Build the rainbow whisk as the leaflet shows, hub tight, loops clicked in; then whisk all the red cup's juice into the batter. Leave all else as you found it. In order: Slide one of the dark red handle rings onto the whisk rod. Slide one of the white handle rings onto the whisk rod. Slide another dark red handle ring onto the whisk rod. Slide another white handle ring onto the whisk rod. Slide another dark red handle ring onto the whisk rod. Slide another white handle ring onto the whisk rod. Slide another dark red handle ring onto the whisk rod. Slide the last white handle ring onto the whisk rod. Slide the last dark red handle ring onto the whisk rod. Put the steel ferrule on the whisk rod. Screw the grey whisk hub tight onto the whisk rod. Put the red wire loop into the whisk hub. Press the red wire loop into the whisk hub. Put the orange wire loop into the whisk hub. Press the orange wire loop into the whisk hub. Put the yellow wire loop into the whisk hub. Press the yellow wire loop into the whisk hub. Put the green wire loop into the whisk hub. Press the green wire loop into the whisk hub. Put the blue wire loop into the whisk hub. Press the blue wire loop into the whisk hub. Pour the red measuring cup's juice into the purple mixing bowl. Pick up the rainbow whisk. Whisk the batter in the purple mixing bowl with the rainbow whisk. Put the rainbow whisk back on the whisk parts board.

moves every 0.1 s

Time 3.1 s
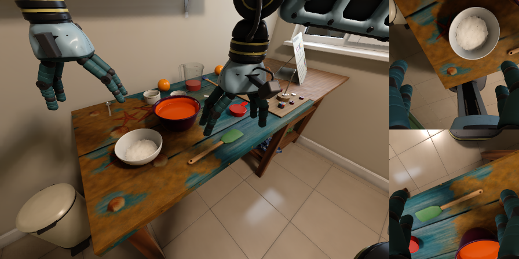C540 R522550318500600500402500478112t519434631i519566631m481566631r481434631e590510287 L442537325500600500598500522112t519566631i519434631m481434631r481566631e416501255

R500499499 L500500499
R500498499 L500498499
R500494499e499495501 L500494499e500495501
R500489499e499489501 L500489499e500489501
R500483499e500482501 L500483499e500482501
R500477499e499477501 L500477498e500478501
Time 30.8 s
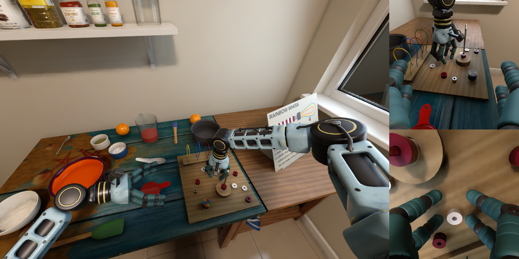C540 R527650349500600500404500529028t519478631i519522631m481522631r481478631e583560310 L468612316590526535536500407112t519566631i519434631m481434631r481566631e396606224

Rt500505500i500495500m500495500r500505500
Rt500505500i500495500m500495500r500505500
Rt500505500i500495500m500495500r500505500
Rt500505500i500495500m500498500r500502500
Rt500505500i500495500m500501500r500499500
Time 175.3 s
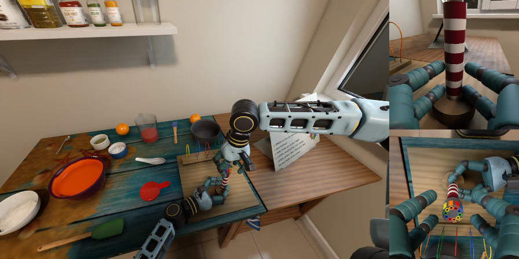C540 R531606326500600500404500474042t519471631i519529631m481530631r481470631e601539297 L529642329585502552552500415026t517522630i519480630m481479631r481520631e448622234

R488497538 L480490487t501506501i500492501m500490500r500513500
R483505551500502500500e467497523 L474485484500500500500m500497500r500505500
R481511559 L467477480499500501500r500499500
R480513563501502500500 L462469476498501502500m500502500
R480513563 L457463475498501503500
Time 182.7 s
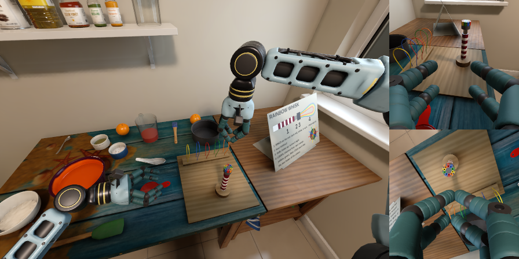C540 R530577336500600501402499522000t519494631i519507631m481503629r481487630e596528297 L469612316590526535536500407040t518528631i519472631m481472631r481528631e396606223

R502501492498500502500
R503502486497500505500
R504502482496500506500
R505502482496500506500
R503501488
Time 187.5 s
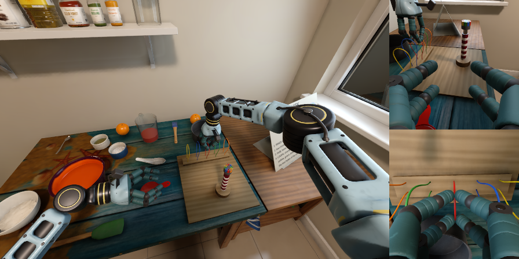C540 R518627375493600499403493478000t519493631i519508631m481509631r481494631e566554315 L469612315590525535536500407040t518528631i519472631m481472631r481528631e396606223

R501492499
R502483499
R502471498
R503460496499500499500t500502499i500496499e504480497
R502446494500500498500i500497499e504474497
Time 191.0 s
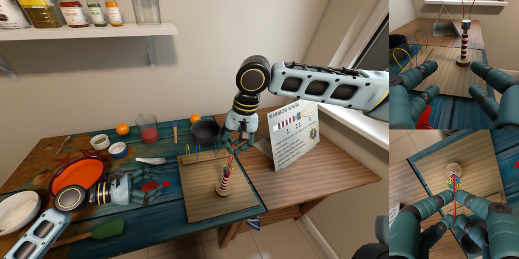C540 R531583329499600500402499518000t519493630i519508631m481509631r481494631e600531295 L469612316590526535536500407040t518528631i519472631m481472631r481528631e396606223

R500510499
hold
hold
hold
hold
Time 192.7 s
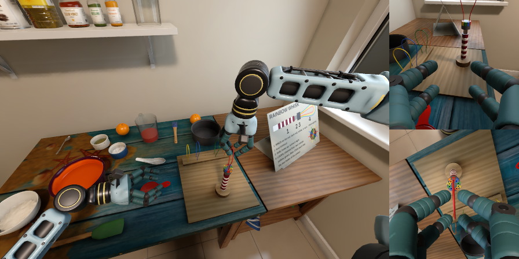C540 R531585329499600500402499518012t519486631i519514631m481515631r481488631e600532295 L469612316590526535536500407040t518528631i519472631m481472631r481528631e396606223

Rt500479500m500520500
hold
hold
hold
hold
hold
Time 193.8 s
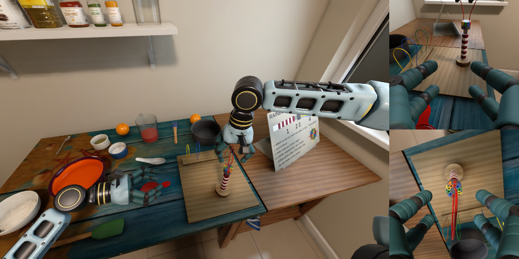C540 R531595329500600500400500496053t519465631i519535631m481535631r481465631e600534296 L469612316590526535536500407040t518528631i519472631m481472631r481528631e396606223

R500518499500443500500e499509504
R500513499500438500500e500508503
R500511498500437500500e500506502
R500511498500436500500e501507502
R500511499500438500500e500505502
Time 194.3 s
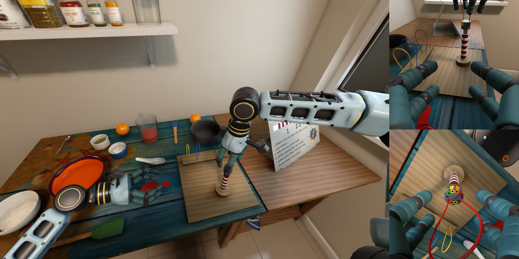C540 R531601329500600500445500416053t519465631i519535631m481535631r481465631e600538297 L469612316590526535536500407040t518528631i519472631m481472631r481528631e396606223

R500514499500451500500
R500517499501468500500
R500519499501484500500
R500519499
R501518498500498500500
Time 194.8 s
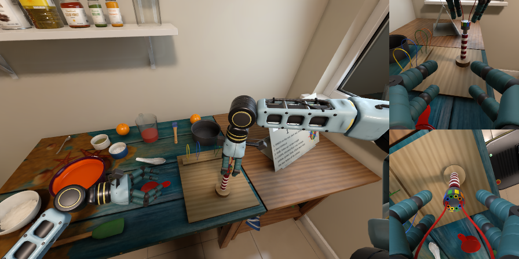C540 R531606330499600501481501402053t519465631i519535631m481535631r481465631e601540299 L469612316590525535536501407040t518528631i519472631m481472631r481528631e396606225

hold
hold
hold
R502506501 L501500503
R502493500
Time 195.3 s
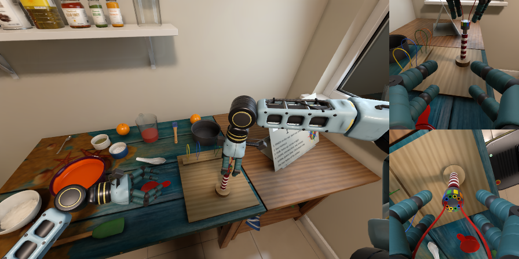C540 R531606330500600501482501402053t519465631i519535631m481535631r481465631e601540299 L469612316590525535536500407040t518528631i519472631m481472631r481528631e396606225

R502475501
R501455500
R500440497e499479494 L500498497500500500500
R500436497500501500500e496477495
R501439504500507500500e493478497
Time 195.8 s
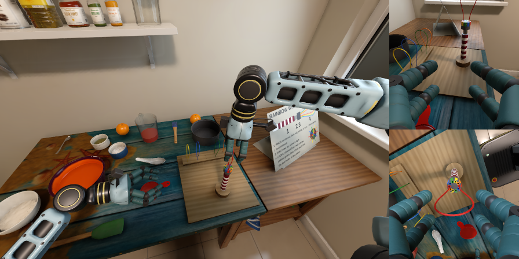C540 R531585330499600501481500402053t519465631i519535631m481535631r481465631e601535296 L468612316590526535536500407040t518528631i519472631m481472631r481528631e396606224

R503449515499515500500e490481500
R506474533499522500500
R510500548500527500500
R512518558500530500500
R514524562501531499500
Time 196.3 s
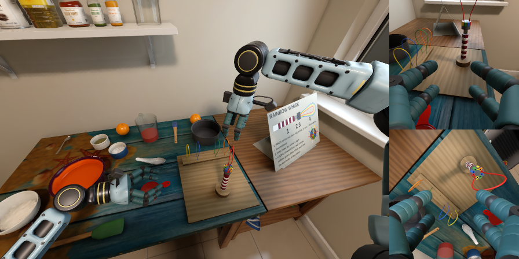C540 R535579348499600499447499415053t519465631i519535631m481535631r481465631e595531299 L468612316590526535537500407040t518528631i519472631m481472631r481528631e396606224

R514526563501531499500e475506519
R513526562501531499500e470507520
R513528561502531500500e467511521 L500500499
R512533557502531500500e464516521
R510544544502529500500
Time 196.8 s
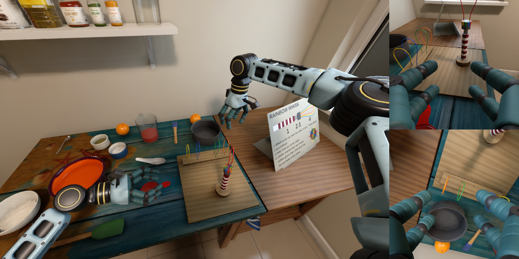C540 R540592374499600499415499448053t519465631i519535631m481535631r481465631e582536308 L469612316590526535537500407040t518528631i519472631m481472631r481528631e396606223

R507555529502526499500
R504560514502522499500
R502559505502518499500
R501549500501514500500
R500537499501510500500
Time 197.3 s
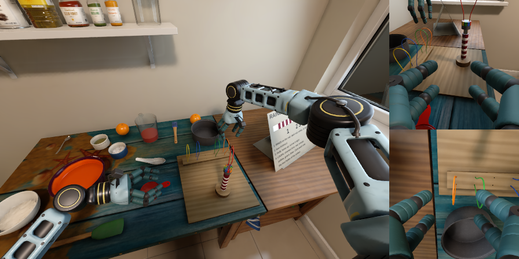C540 R542616380500600500403500475053t519465631i519535631m481535631r481465631e576547312 L468612315590526535537500407040t518528631i519472631m481472631r481528631e396606223

R500520499
R500509499
hold
hold
hold
R501506499499500503500t500505500i500495500m500495500r500505500e498501500
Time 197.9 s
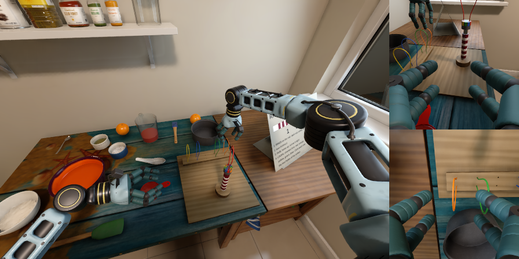C540 R542620380500600500402500478053t519465631i519535631m481535631r481465631e576549313 L469612315590526535536500407040t518528631i519472631m481472631r481528631e396606223

R502512499498500506500e499507501
R502516499499500507500t500505500i500495500m500495500r500505500
R502516499499500505500t500505500i500495500m500495500r500505500
R501510499t500505500i500495500m500495500r500505500
Rt500505500i500495500m500495500r500506500
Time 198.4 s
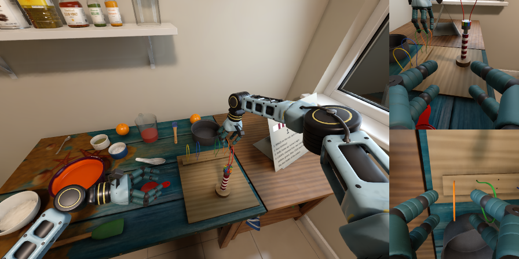C540 R542626380493600498403492478037t519474631i519527631m481528631r481473631e576553313 L468612315590526535536500407040t518528631i519472631m481472631r481528631e396606223

Rt500505500i500495500m500495500r500506500
Rt500504500i500495500m500495500r500506500
Rt500504500i500495500m500495500r500506500
Rt500504500i500495500m500495500r500506500
Rt500504500i500495500m500495500r500506500
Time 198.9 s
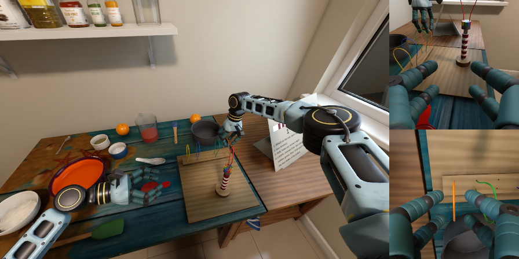C540 R542626380493600498403492478024t519480631i519520631m481521631r481481631e576553313 L468612315590526535536500407040t518528631i519472631m481472631r481528631e396606223

Rt500504500i500495500m500495500r500506500
Rt500504500i500495500m500495500r500506500
Rt500504500i500495500m500495500r500506500
Rt500504500i500495500m500495500r500506500
Rt500504500i500495500m500495500r500506500
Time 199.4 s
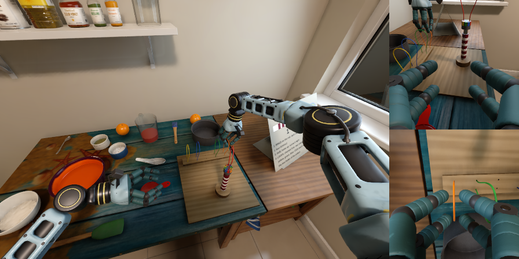C540 R542626380493600498403492478010t519486631i519513631m481513631r481490631e576553313 L468612315590526535536500407040t518528631i519472631m481472631r481528631e396606223

Rt500504500i500495500m500495500r500506500
Rt500504500i500495500m500495500r500505500
Rt500504500i500495500m500495500
Rt500504500i500495500m500499500r500501499
Rt500504500i500500499
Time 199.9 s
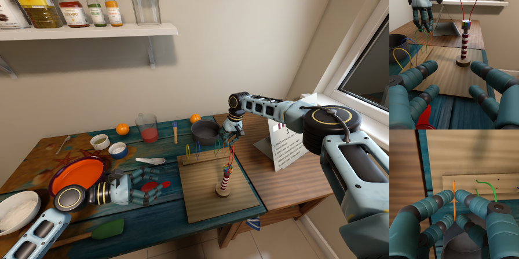C540 R542626380493600498403492478000t519492631i519508632m481510632r481493632e577553313 L469612315590526535536500407040t518528631i519472631m481472631r481528631e396606223

Rt500501500i500497499m500496499r500505498
Rt500502499i500493497m500492497r500508497
hold
Rm500494497
R500498499i500495498
R501493499t500502499m500495498
R501485499
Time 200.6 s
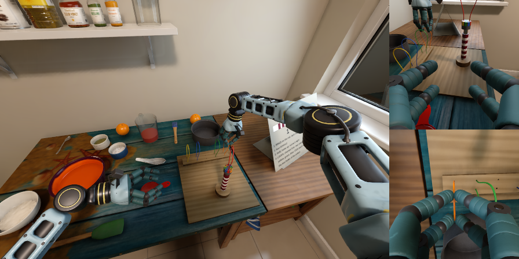C540 R542626380493600498403492478000t519493631i519507631m481508631r481493632e577553313 L469612315590526535536500407040t518528631i519472631m481472631r481528631e396606223

R501473499
R500463498501500499500
R499450496
R499439494500500498500e501472496
R499431493500500498500e499469495
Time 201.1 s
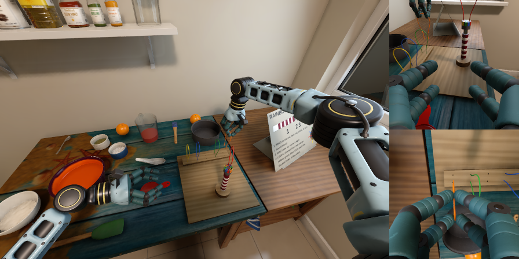C540 R542608379494600499403494478000t519492631i519507631m481509631r481494632e579545311 L468612315590526535536500407040t518528631i519472631m481472631r481528631e396606223

R499428493500500497500e495469494
R498426493e491471495
R498425493500500498500e487471495
R498426492500499498500e483472495
R497428488500499497500
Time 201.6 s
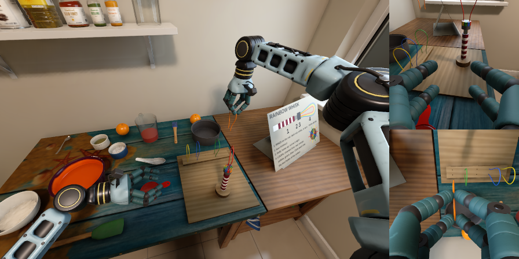C540 R542576377497600500402497478000t519492631i519507631m481509631r481494632e576531308 L468612315590526535536500407040t518528631i519472631m481472631r481528631e396606223

R496434478500497497500
R494443465500494498500
R492461451500490499500
R491477441500488499500e534487479
R491491437500487500500e536492479
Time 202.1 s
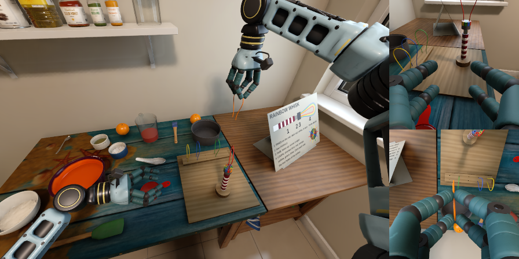C540 R539553361500600501405500468000t519492631i519507631m481509631r481494632e582522302 L469612315590526535536500407040t518528631i519472631m481472631r481528631e396606223

R491498439499488500500e531497481
R492502449498490500500e523501486
R493502462498492500500
R496502477
hold
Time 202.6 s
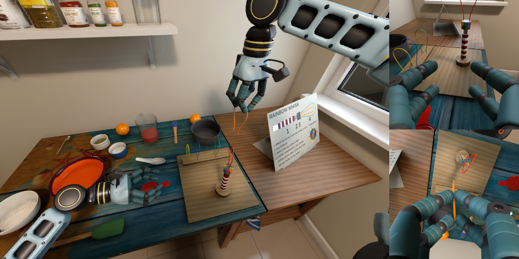C540 R535553342500600501411501455000t519492631i519507631m481509631r481494632e592521296 L468612316590526535536500407040t518528631i519472631m481472631r481528631e396606224

hold
hold
hold
R497499491
R495499483
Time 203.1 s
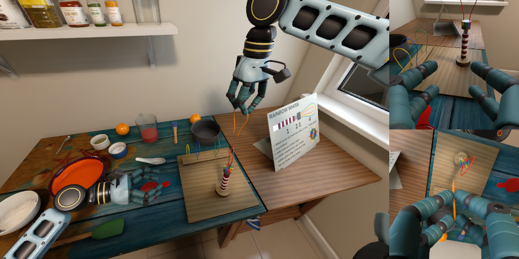C540 R535554340500600500411500455000t519492631i519507631m481509631r481494632e593521295 L468612316590526535536500407040t518528631i519472631m481472631r481528631e396606223

R493499476
R493500473
R493500474
R494500478
R496501486
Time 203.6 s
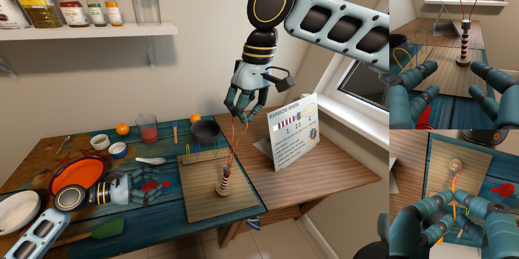C540 R532554330500600500411500455000t519492631i519507631m481509631r481494632e595521293 L468612316590526535536500407040t518528631i519472631m481472631r481528631e396606224

R498504493
R499511497e502501499
R500518499499499500500
R500527500
R500534501499499500500
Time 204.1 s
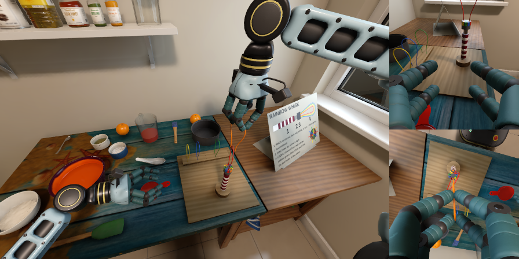C540 R531560329500600499411500454000t519492631i519507631m481509631r481494632e596523293 L468612316590526535536500407040t518528631i519472631m481472631r481528631e396606224

R500538501499500500500
R500537501499500500500
R500532500499500500500e503509503
R500524500499500500500
R500514499
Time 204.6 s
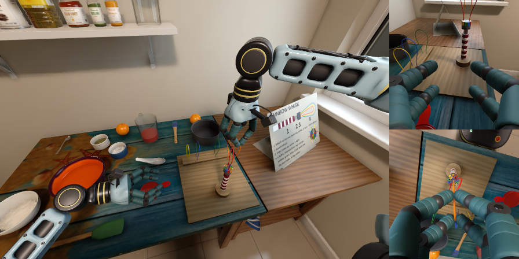C540 R531575329500600498411499454000t519492631i519507631m481509631r481494632e598528295 L468612316590526535536500407040t518528631i519472631m481472631r481528631e396606223

hold
hold
hold
R501505499
R502511500
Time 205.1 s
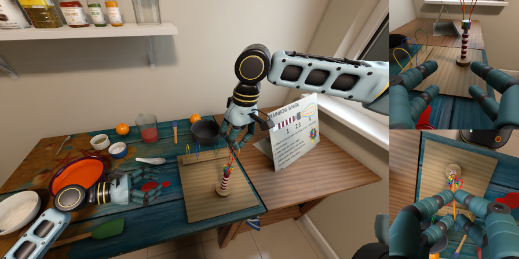C540 R531578329500600497411499454000t519492631i519507631m481509631r481494632e598529295 L468612316590526535536500407040t518528631i519472631m481472631r481528631e396606224

R502515500
R501514499t500503498i500496498m500493497r500506498
R501512499
R500509499
R500505499
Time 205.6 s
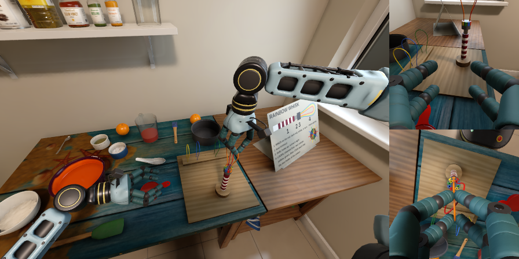C540 R531583330500600497411499454000t519493630i519507631m481508631r481494632e599531296 L468612316590526535536500407040t518528631i519472631m481472631r481528631e396606224

R500502499
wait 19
Rt500502500i500496499r500507497
hold
hold
Rt500502499m500494498r500506497
Rt500501500i500498500m500497499r500503499
Rt500499500i500501500m500501500r500499500
R501500499t500497500i500503500m500503500r500497500
Rt500495500i500505500m500505500r500495500
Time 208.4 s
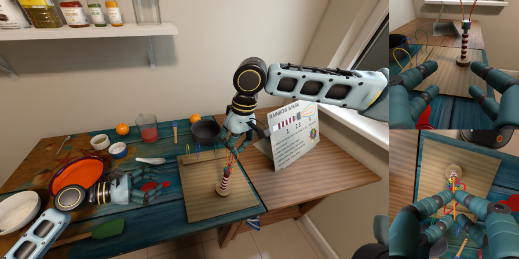C540 R531583330500600497411499454000t519491631i519508631m481510631r481493632e599531296 L468612316590526535536500407040t518528631i519472631m481472631r481528631e396606224

Rt500487500i500515500m500512500r500483500
Rt500477500i500529499m500522499r500468498
Rt500479500i500532498m500521499r500467497
Ri500517500r500483499
Ri500505500m500507500r500496500
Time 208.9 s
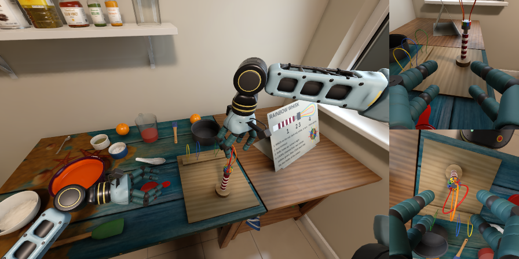C540 R532584330500600497411499454054t519467631i519537630m481532631r481462630e599531296 L468612316590526535536500407040t518528631i519472631m481472631r481528631e396606224

Rt500498500i500498501m500503500r500503501
R500508499
R500520498501501500500
R500528498502513500500i500499500e502506501
R500530498502529500500e502503500
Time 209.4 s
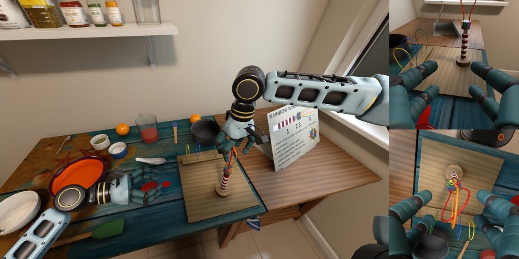C540 R531589330500600498409500458054t519465631i519536631m481535631r481465631e600533296 L468612316590526535536500407040t518528631i519472631m481472631r481528631e396606224

R500525498502545500500
R500519499501556500500
R500514499501562500500
R500512499500564500500e499499501
R500512499500564500500e499497500
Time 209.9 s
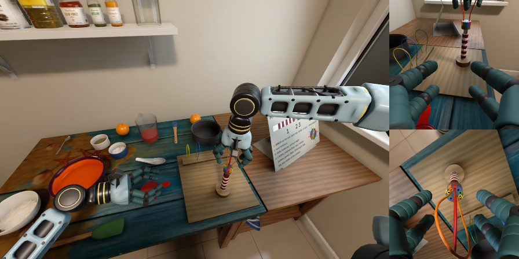C540 R531598329500600500408500538054t519465631i519535631m481535631r481465631e600534296 L468612316590526535536500407040t518528631i519472631m481472631r481528631e396606224

R500511499500564500500e499497500
R500513499501552500500e498499501
R500516499501535500500
R501519499500518500500
R501520499
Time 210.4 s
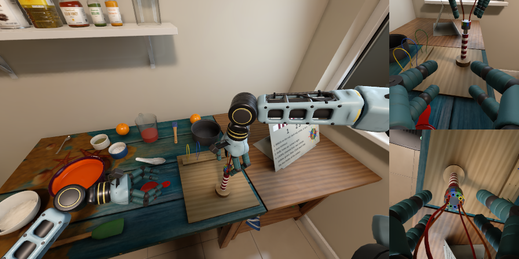C540 R531604330500600500454500589054t519465631i519535631m481535631r481465631e599533297 L468612316590526535536500407040t518528631i519472631m481472631r481528631e396606224

R501518498
R501518499
hold
R501502503500500500500
hold
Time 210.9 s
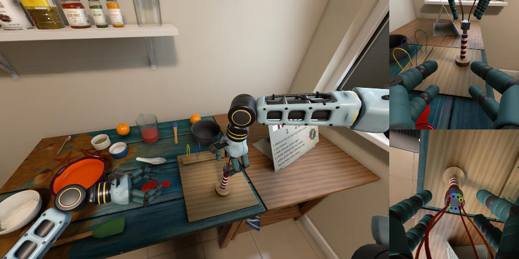C540 R531605330500600501456499590054t519465631i519535631m481535631r481465631e599534299 L469612316590525535536500407040t518528631i519472631m481472631r481528631e396606225

L501500502
hold
hold
R501503498
R501502499
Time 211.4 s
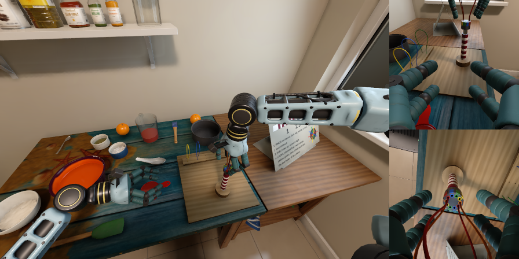C540 R531604330500600501456499590054t519465631i519535631m481535631r481465631e599534298 L468612316590526535536500407040t518528631i519472631m481472631r481528631e396606224

R501501499
R501500499
R501499499
R501498499
R501489499
R501477499
